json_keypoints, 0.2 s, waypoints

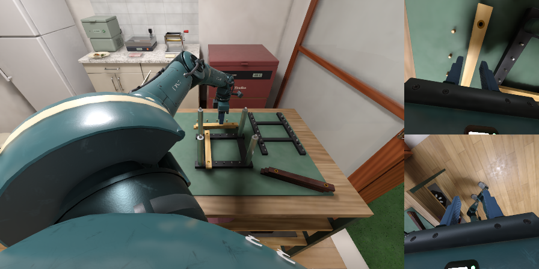R 388 -391 322, 0 1 -100, -73 -68 0, 46. L 511 571 61, 0 0 -100, -51 -86 0, 34. Base. Head 57 43. Camera 74 70 567, 40 62 -68, 84 -54 0
{"right": {"points": [388.0, -392.3, 441.7, 411.4, -368.9, 321.8, 363.6, -413.7, 321.7]}, "left": {"points": [510.9, 570.4, 181.3, 497.0, 547.5, 61.3, 524.4, 593.9, 61.4]}, "base": [0.0, 0.0, 0.000], "head": [0.999, 0.750]}

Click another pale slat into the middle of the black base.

{"right": {"points": [388.3, -392.3, 441.5, 411.7, -368.8, 321.6, 363.9, -413.7, 321.5]}, "left": {"points": [511.0, 569.1, 161.4, 497.2, 546.4, 41.4, 524.7, 592.8, 41.5]}, "head": [0.997, 0.749]}
